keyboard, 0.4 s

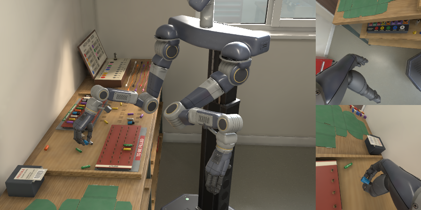R -348 863 1363, 0 100 0, -73 0 -68, 13, tips 15 32 124, 24 60 125, 7 60 125, -10 41 59, -22 41 53. L 226 831 1048, 32 91 27, 69 -42 59, 96, tips 15 12 123, 21 -106 124, 4 -106 125, -13 -107 122, -28 -104 102. Base. Camera 965, 0 44 90, 100 1 0

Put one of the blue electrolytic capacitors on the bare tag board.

R> d42 s16 q16 x13
